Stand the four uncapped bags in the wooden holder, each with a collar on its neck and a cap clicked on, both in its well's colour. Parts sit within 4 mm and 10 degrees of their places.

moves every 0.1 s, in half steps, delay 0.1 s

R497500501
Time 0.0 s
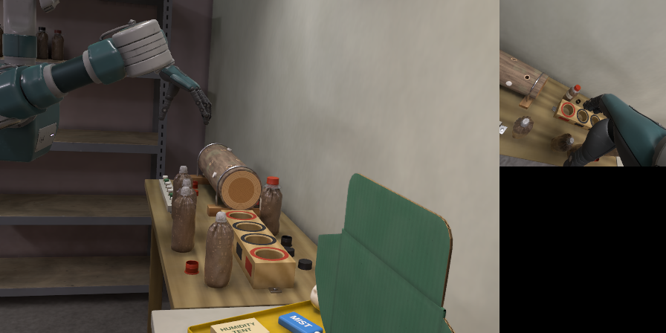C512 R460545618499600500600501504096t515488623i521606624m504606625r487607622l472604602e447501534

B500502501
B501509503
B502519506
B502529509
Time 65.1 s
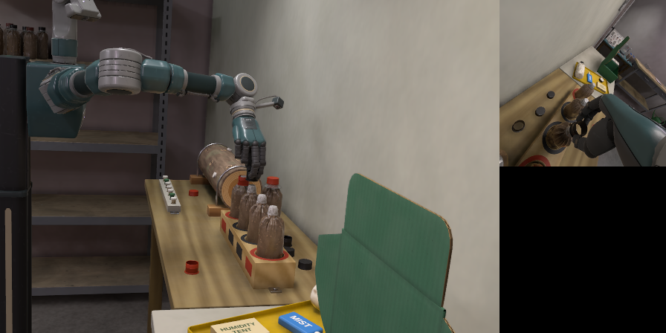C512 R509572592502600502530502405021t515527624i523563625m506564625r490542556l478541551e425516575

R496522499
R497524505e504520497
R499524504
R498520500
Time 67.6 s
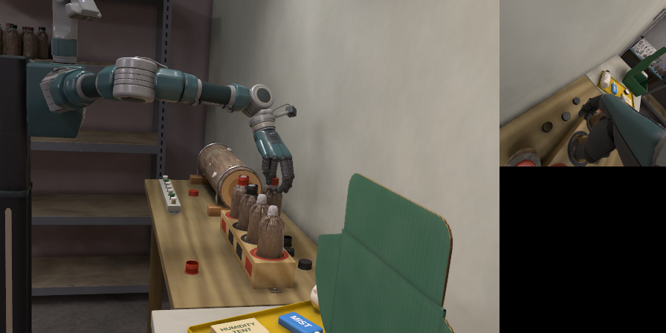C512 R526582600499599510554509417048t515515624i524578625m507578625r490540564l478540557e434521583

R535580519496464503500r500500502
R525580514498466502500
R514574510498470502500l501499501
R505560505498478502500
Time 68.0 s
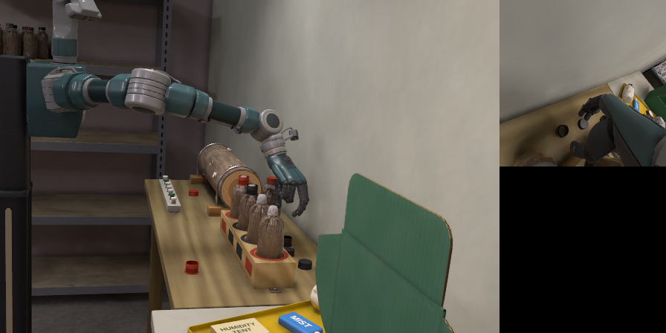C512 R534598604493600507574510434048t515515624i524578625m507578625r490540566l478540559e440528589

R501546504500486500500
R498530502
R496518501
R496508501
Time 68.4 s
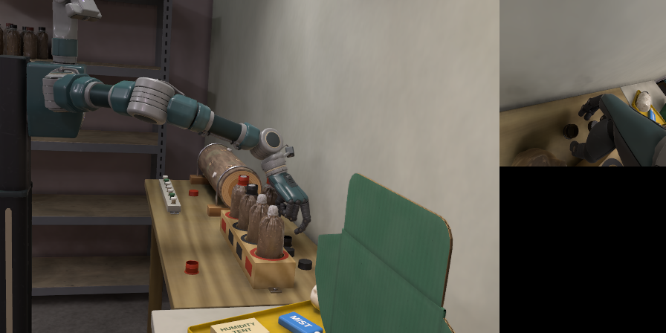C512 R535609605492599506581510443048t515515624i524578625m507578625r490540566l479539560e442532590

hold
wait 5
R496496501
hold
hold
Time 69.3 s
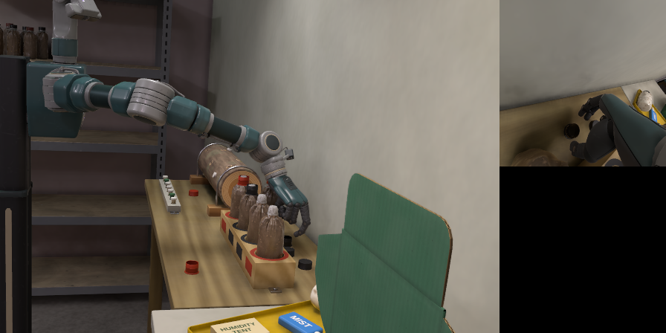C512 R535610604492599506581510442048t515515624i524578625m507578625r490540566l479539560e442533590

hold
R496508503t500505500i500495500m500495500
R495518505e510504513
R495526505i500495500e510508513
R496526503500500500500t500504500i500495500m500496500
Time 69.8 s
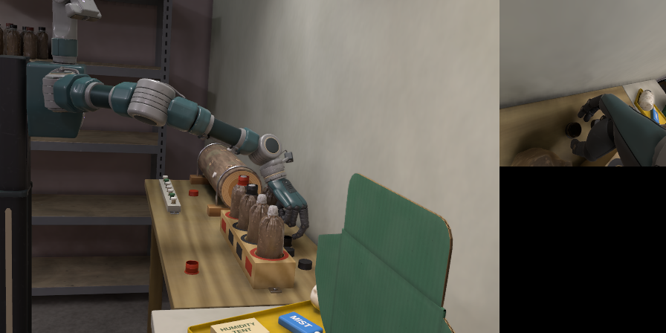C512 R535613605492599506581510442039t515519624i524574625m506574625r490540566l479539560e442533591

R496524501i500495500m500496500
R496516503t500504500i500495500m500496500
Rt500504500i500495500m500496500
R496500503t500504500i500495500m500496500
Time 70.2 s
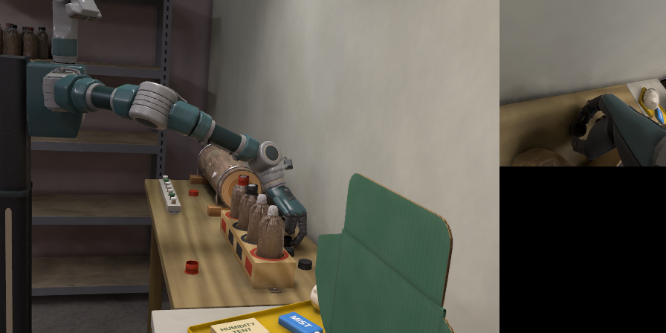C512 R535617605492599506581510442030t515523624i524568625m506569625r490540566l479539560e443535592

Rt500504500i500495500m500496500
Rt500504500i500495500m500496500
Rt500499500i499500500m500495500
Rt500506499i499497499m500498499r500500499l500500499
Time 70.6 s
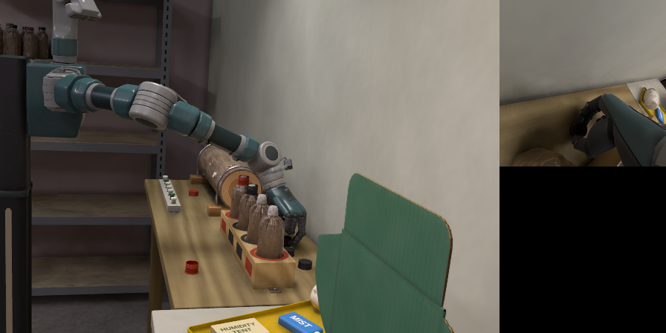C512 R535617605492599506581510442024t515525625i524563626m506565625r490540566l479539560e443535592

Rt501513497i499495498m500497498r500500497l500500498
Rt501514496l501500497
R496496501m500496499r500500497
R496486501t501512497i499493498m499494498r500500497l501501497
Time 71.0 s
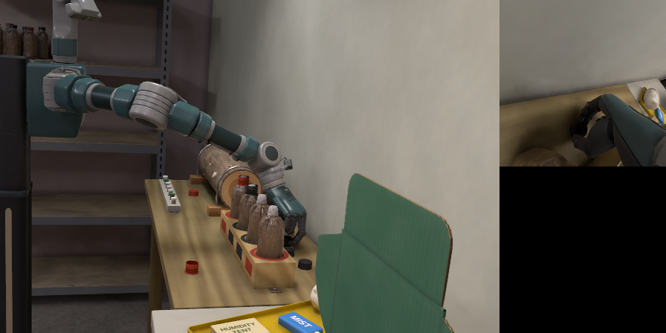C512 R535617605492599506581510442022t515527624i524564625m507566625r490540564l479539557e443535592

R496472501498502500500i499492498m499493498r500500497
R496452499500508500500r500500497l500500498
R493434495500516500500t501513497r500500497l500500498
R488422488500526500500l500500498
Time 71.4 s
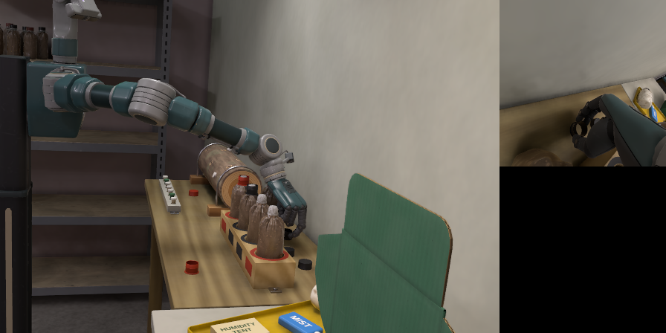C512 R535610604492599506579510439021t515527624i524563625m506565625r490540560l479539555e442533591

R484418478500534500500r500501497l500501498
R479420469500538500500t501514497i498492498l500501498
R476424461500538502500t501516496i498491497m500493497
R470430454498538502500m500492497r500501499l500501499
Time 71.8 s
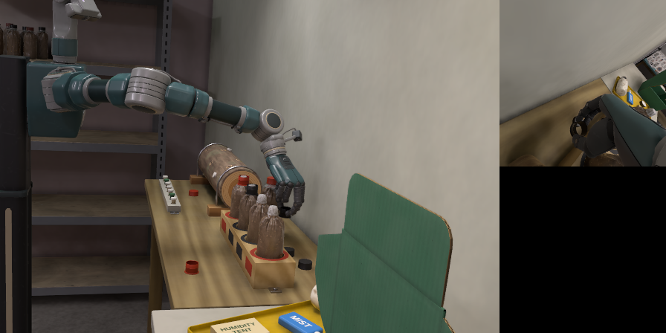C512 R532594599494599508562510422021t515528624i524563625m506565625r490541557l479540552e440526588

R468434451498538500500
R465440447500538500500r499502499l500501499
R464444443500538500500
R464446439500538502500
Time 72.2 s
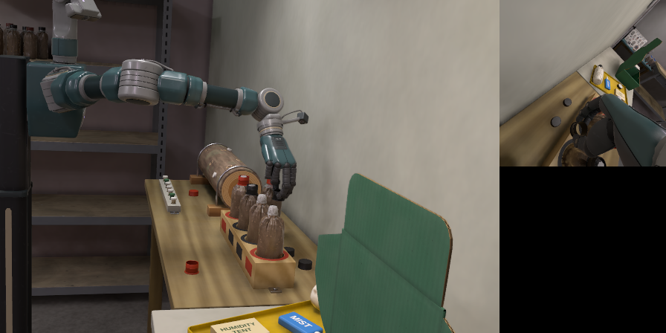C512 R526581588496599510538510408021t515528624i524563625m506565625r490542556l478542551e436521584

R464450439498538502500
R464456441498534500500
R465464445498530500500e486488490
R470478452500522500500
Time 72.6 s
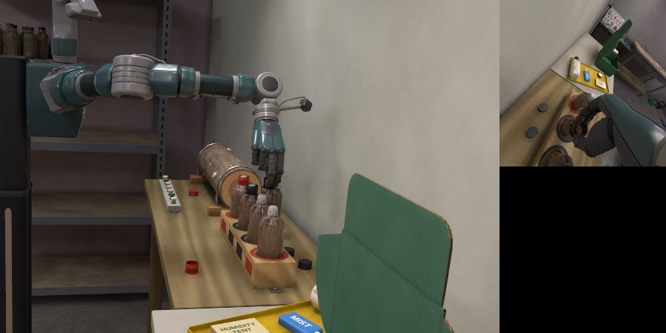C512 R519571575499600510513510401021t515528624i524563625m506565625r490542556l478542551e432519581

R476494465500512500500
R485508482500506500500
R493512493
R496508503
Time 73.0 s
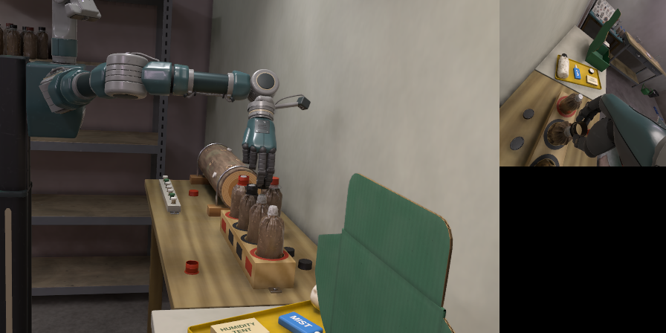C512 R515570568499599510504510401021t515528624i524563625m506565625r490542556l478542551e429518578

hold
R496498503
hold
R498500502
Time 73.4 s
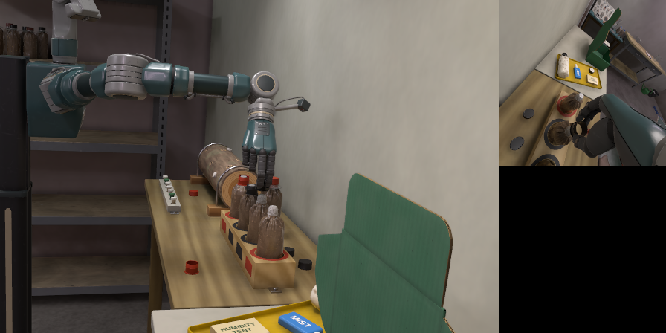C512 R515571568499599510504510401021t515528624i524563625m506565625r490542556l478542551e429518578

R498506502
R496514503
R496520503
R496524503
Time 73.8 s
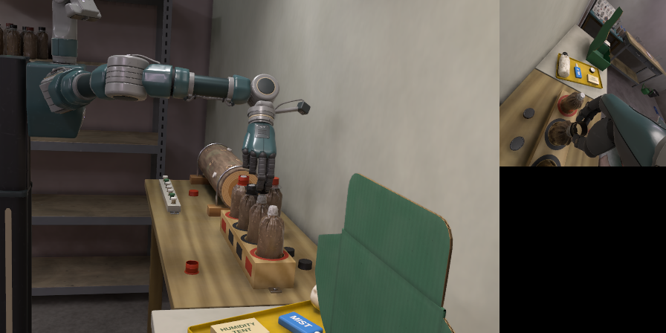C512 R515573568499599510504510401021t515528624i524563625m506565625r490542556l478542551e430519578

R496524503
R496524503
R496520501
R496514501
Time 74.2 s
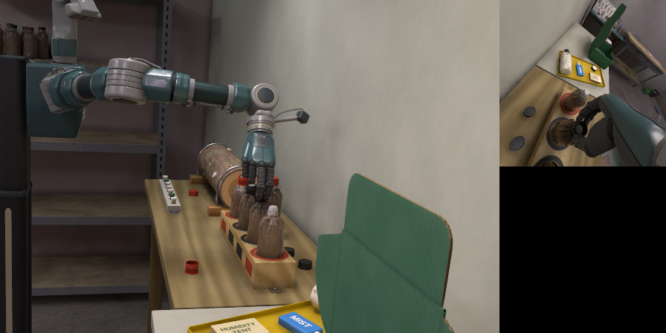C512 R515579568499599510504510401021t515528624i524563625m506565625r490542556l478542551e430521578

hold
R496500503
hold
hold
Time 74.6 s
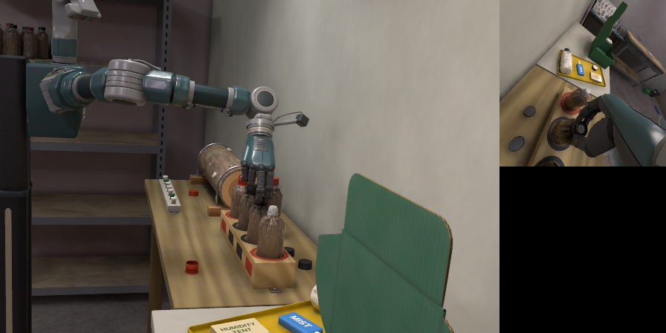C512 R515580568499599510504510401021t515527624i524563625m506565625r490542556l478542551e430522578

hold
Rt501513497i499493498m500494498
R496496503t500504499i500498499m500498499
Rt500499500i500501500m500501500
R496492503t500499500i500501500m500501500
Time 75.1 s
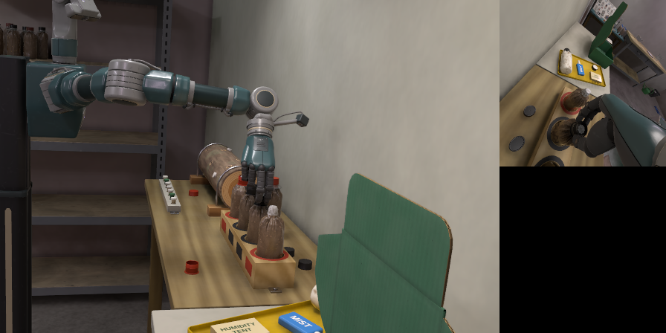C512 R515580568499599510504510401022t515527624i524563625m506565625r490542556l478542551e430522578

R496480501t500499500i500502500m500502500
R496468501t500498500i500502500m500502500
R489462498t500495500i500508500m500506500r500499501l500499501
R479464493t500490500i499512500m500511500r501497503
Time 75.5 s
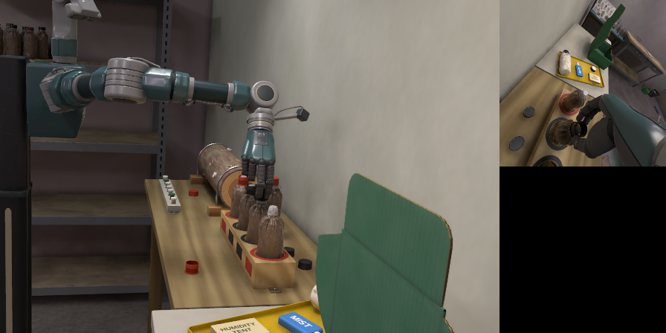C512 R515576568499599510504510401027t515524624i524566625m506568625r490542556l478542551e430521578

R459488482498500500500i499511500r500498506l500499504
R443514471496500499500l501499503
R427538461494500499500m501502500l501499506
R420552458r500500502
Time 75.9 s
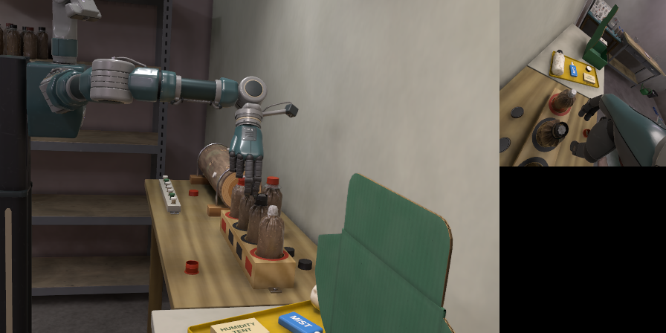C512 R506575563500600508504508400047t515515624i523578625m506578625r490540562l478540554e423521572

R416560459494500501500r500500502l501499504
R419564461494500501500r500500502l500500502
R423570462494500499500r500500502
R429574465494500499500r500500502l500500501
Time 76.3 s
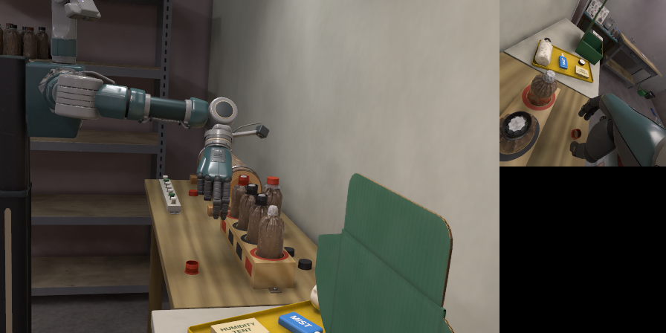C512 R490588553500600504504504400048t515515624i523578625m507578625r490540564l479539559e407530561

R441572471494500501500
R456566481496500501500
R474556488496500501500
R485544494
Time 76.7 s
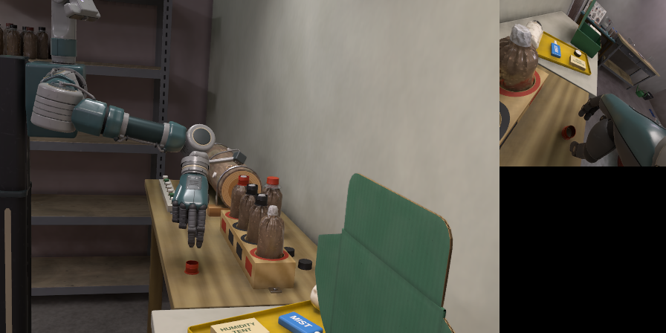C512 R479604547500600500504500400048t515515624i523578625m507578625r490540566l478539560e397536557

R494530499
R496518503
R496508503
hold
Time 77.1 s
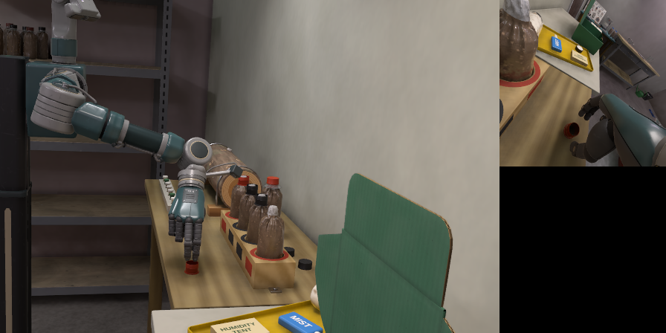C512 R478610547499600499504499400048t515515624i523578625m507578625r490540566l478539560e397537557

R498498500
hold
R498500502t500503500i500497500m500497500
R498508498t500505500i500495500m500495500
R499516496500500498500t500505500
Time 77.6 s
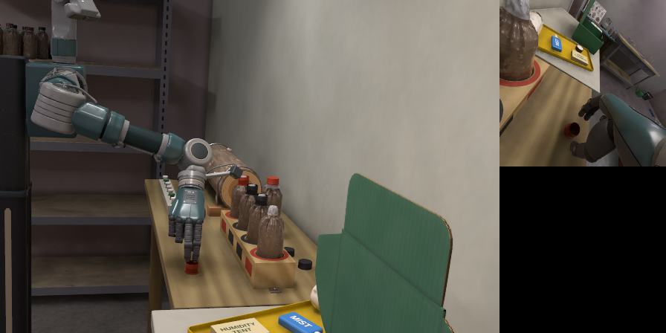C512 R478610547499600499504499400045t515516624i523577625m507577625r490540566l478539560e397537557

R497522496t500505500i500495500m500495500
R496524499t500504500i500495500m500495500
R498520500t500504500i500495500m500495500
R498514502t500504500i500495500m500495500
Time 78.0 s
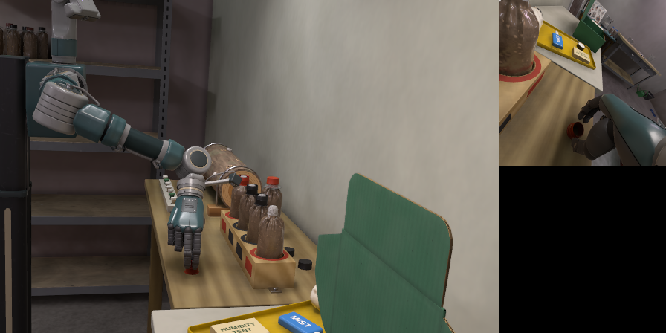C512 R478615546500600499504499400033t515522624i523570625m507570625r490540566l478539560e399537558

Rt500505500i500495500m500495500
R496500503t500505500i500495500m500495500
Rt500505500i500495500m500495500
Rt500501500i500499500m500499500
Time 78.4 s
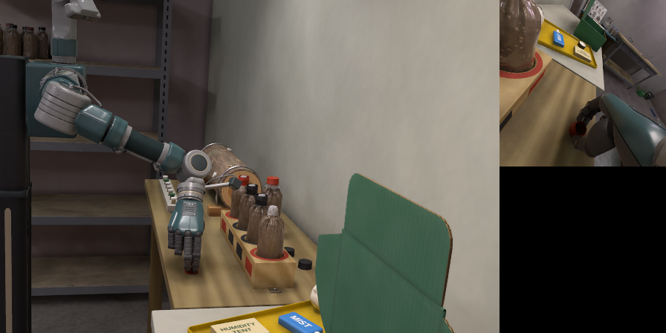C512 R479617546500600499504499400024t515526625i523565626m507565625r490540566l478539560e399537558

Rt501508498i500497499m500498499l500500499
Rt501515496i499494498m499495498r500500497l501500497
Rt502519494i499491497m499492496
Rr500500497l501501497
Ri499490497m500491497r500500497l501501497
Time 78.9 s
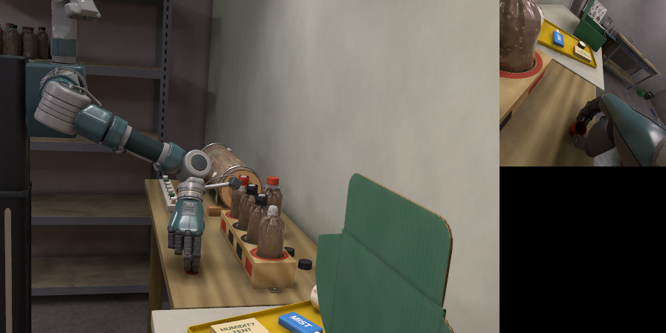C512 R479617546500600499504499400022t515528624i524565626m506564625r490540563l479539557e399537558

hold
R498500502r500500497l500500498
hold
Ri498490497r500501497l500500498
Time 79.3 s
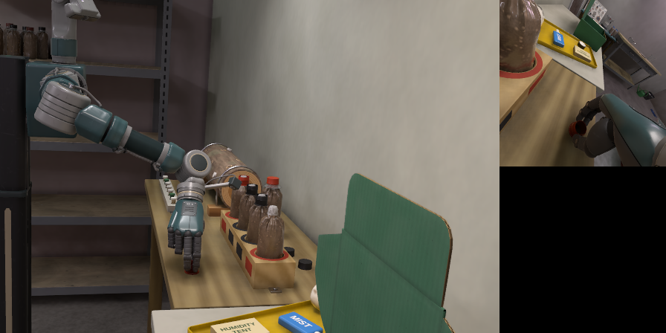C512 R479617546500600499504499400021t515528624i524564625m506563625r490540560l479540554e400537558

hold
hold
R498488502r500501498l500501499
R500476502
R514458502
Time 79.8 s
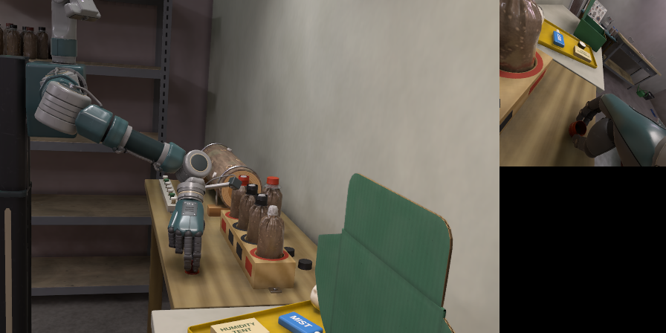C512 R479616546500600499504499400021t515527624i524564625m506563625r490541557l479540552e400537558

R531442501r500502499l500501499
R549426500
R559416499
R562412498
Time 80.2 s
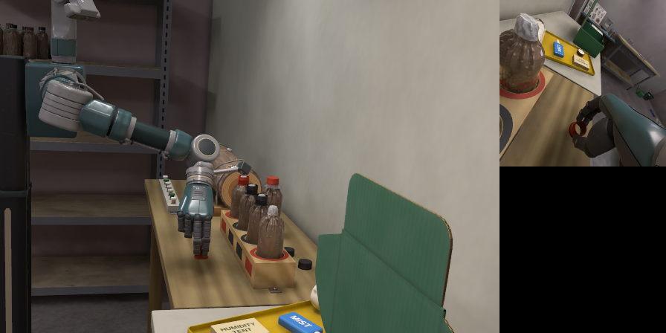C512 R485605546500600499504499400021t515527624i524564625m506563625r490543556l478542551e402535559

R564412498498500500500
R566410497
R568412497
R569414499
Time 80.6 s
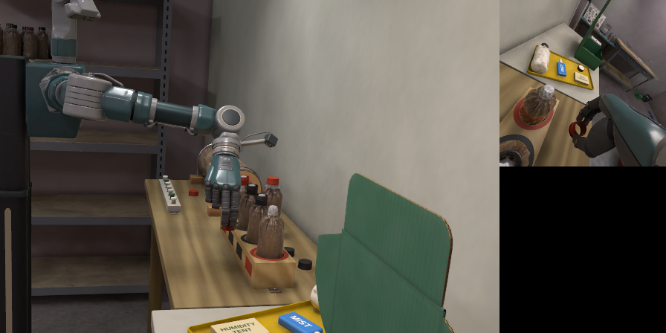C512 R499587545500600499504499400021t515527624i524564625m506563625r490543556l478542551e413530564

R569420499
R562432498
R554450497
R540480498
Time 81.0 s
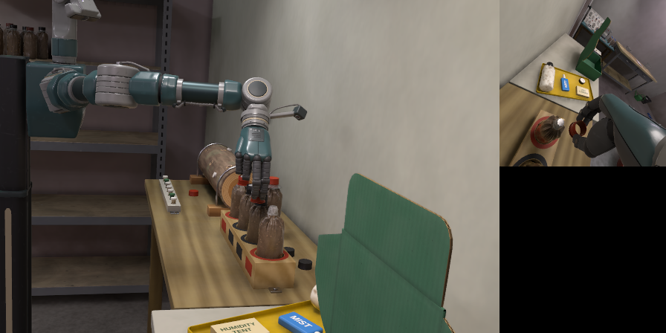C512 R514571545500600500504500400021t515527624i524564625m506563625r490543556l478542551e427523575

R528504499
R512516500498502500500
R502514502
hold
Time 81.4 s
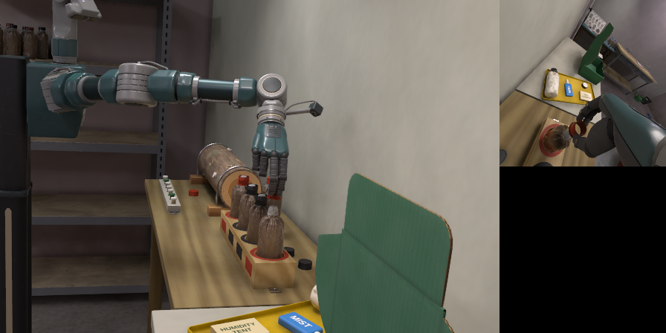C512 R521570544500600499504499400021t515527624i524564625m506563625r490543556l478542551e435523583

R494502501
hold
hold
hold
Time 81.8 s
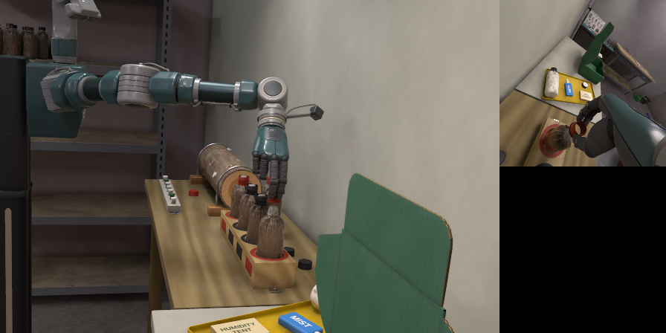C512 R521571544500600499503499400021t515527624i524564625m506563625r490543556l478542551e436524584

hold
R494496503
hold
hold
R494498503
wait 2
R493506507502498498500
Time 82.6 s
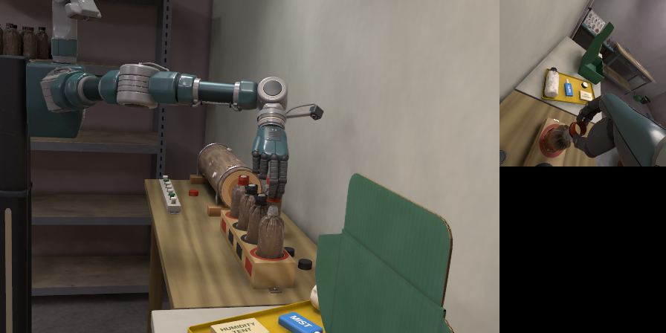C512 R521571544500600499503499400021t515527624i524564625m506563625r490543556l478542551e435524583

R494514511
R493520509
R495524507
R496524503
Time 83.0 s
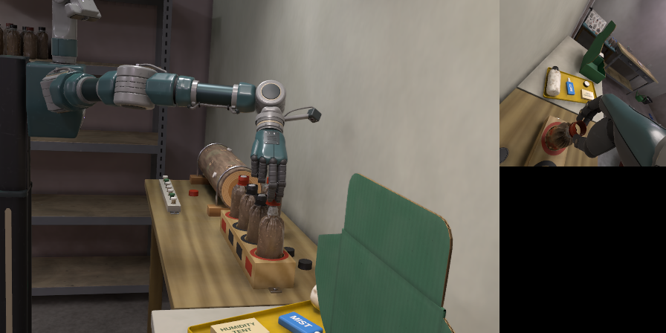C512 R521574545500600500504500400021t515527624i524564625m506563625r490543556l478542551e434524582

R496522503
R494518503t501517495
R494514503
hold
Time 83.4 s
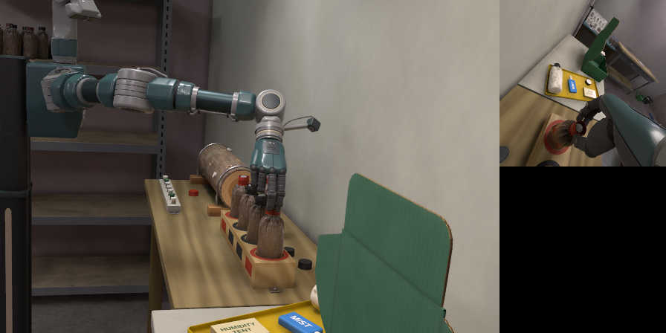C512 R521579546500600500504500400021t515528624i524564625m506563625r490543556l478542551e434526581

R496502503
hold
hold
R496496503t501513497i499492498m500494497
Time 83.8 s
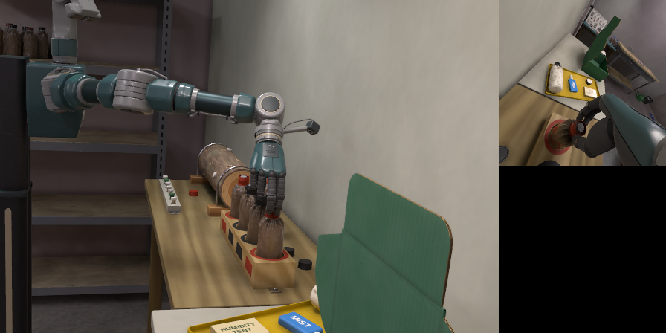C512 R521580546500600500504500400021t515528624i524564625m506563625r490543556l478542551e434527581

Rt500504499i500497499m500498499
R494494503t500499500i500501500m500501500
R494492503t500499500i500502500m500501500
R494480503t500499500i500502500m500502500
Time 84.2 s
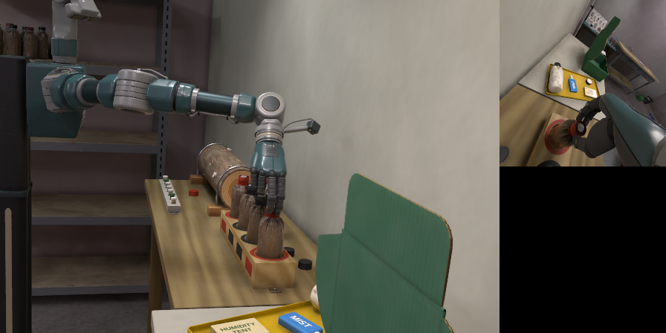C512 R521580546500600500504500400023t515526624i524565625m507564625r490543556l478542551e434527581

R497468505t500498500i500502500m500502500
R503458508500498500500t500495500i500506500m500507500r500499501l500499501
R510456515500494500500t500490500i500511500m500512500r500499502
R527474532500488500500t500489500i500512500m500513500r500498506l501498505
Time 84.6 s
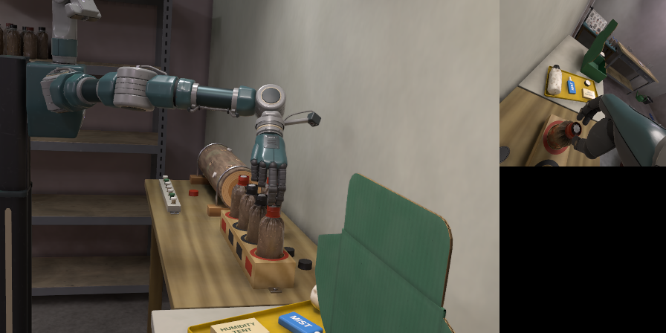C512 R521574546500600500505500400029t515523624i524569625m507568625r490543556l478542551e435525582

R546498547500478500500r500499504l501499503
R560524559500470500500l501498504
R565540564500464500500r500498503l500499504
R558560559500462500500r500498504
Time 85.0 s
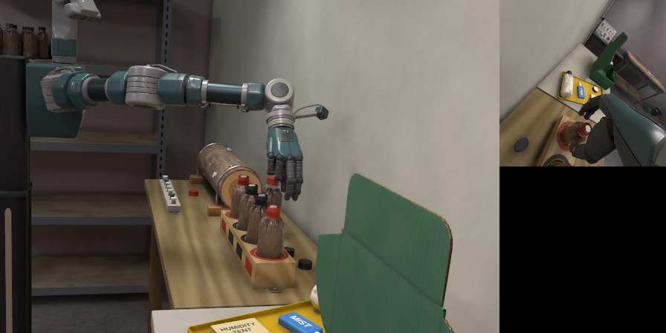C512 R531573555500600500519500402052t515513624i524580625m507580625r490541561l479539555e441525590

R546576549500462498500l500501503
R532590535500462498500l501500501
R520594525500462498500r500501501
R511590516500466498500
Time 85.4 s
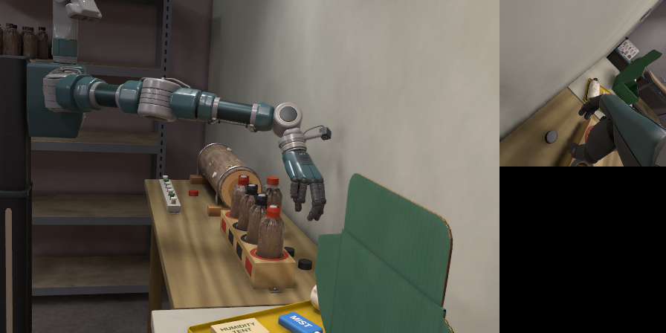C512 R542589565500600500545500411053t515512624i524580625m507581625r491539565l479539559e446533597

R504580510500472498500r500501501
R499562506500482498500
R497546505500490498500
R495528505
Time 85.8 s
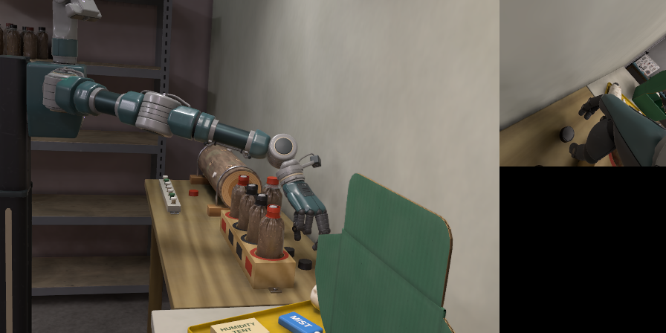C512 R544607567500600500562500422053t515512624i524580625m507581625r491540566l479539559e446542597

R492518503500498500500
hold
hold
hold
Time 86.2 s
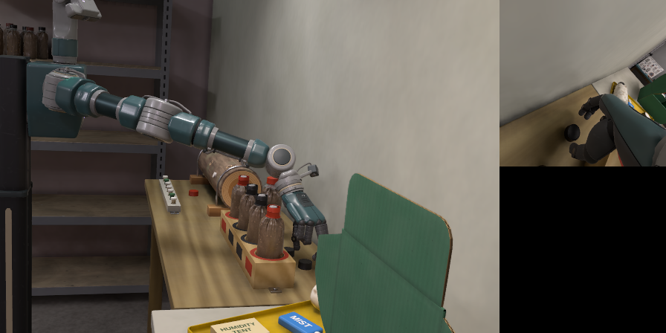C512 R545612567500600500564500423053t515512624i524580625m507581625r491540566l479539559e446545598

hold
R494498503
R492504503t500505500i500495500m500495500
R491514506
R489520506t500505500i500495500m500495500
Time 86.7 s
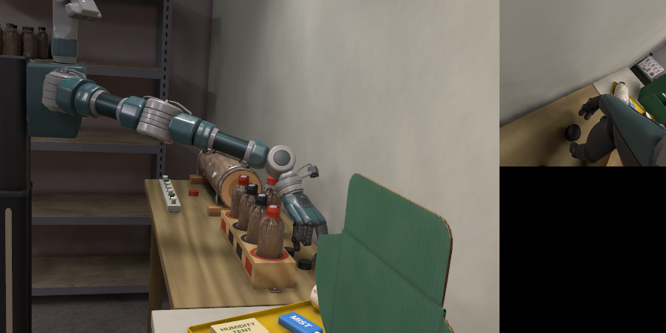C512 R544613567500600500564500423048t515515624i524578626m507578625r491540566l479539559e446545599

R491524506t500504500i500495500m500495500
R492522503t500504500i500495500m500495500
R494518503t500504500i500495500m500495500
R494510503t500504500i500494500m500495500
